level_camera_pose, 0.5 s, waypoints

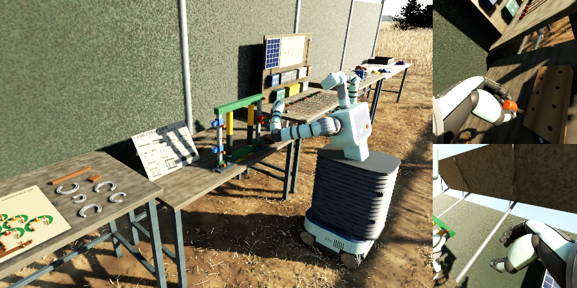R 884 417 2110, -88 46 -10, -47 -88 8, 33, tips 13 16 104, 20 62 105, 5 62 105. L 427 726 2004, -3 100 4, 27 5 -96, 13, tips 12 -26 104, 20 -51 105, 5 -51 105. Base. Camera 883, -1 41 91, 100 2 0
R721604777412546490453412508033t500500500i500500500m500500500 L607682751497600504527505404013t500500500i500500500m500500500 B500500500

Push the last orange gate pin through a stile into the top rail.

L594661710476593528516533407000t502491498i499505498m500505498
